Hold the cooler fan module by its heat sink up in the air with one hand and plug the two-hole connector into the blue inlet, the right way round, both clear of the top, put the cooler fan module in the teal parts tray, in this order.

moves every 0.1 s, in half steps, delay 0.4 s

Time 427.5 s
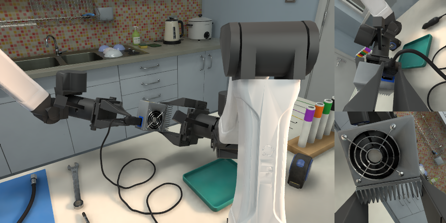C526 R492570389422507562519408535070 L474561370595508468478588457019

L501500506500498500500
L503500505
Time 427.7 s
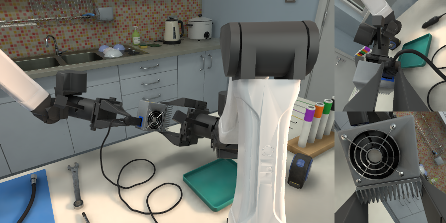C526 R492570389422507562519408535070 L474562370595508468478587456019

L503500505
R496488497 L505502507
R495488495504496503500 L507504507500498500500
R492482490506494503500 L507506516498494500500
R488478486508490501500 L508508522498492502500
R485476483508488501500 L512510522497490504500
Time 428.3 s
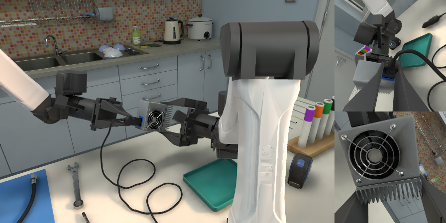C526 R492570389422507562519408535070 L475562370595508469478587456019

R483474479510486504500 L514510525499488504500
L514510525499488504500
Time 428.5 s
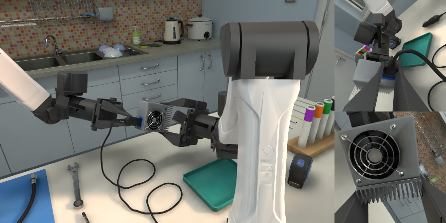C526 R491571389422507562520409535070 L475562370595508469478587456019

R483474479510486502500
hold
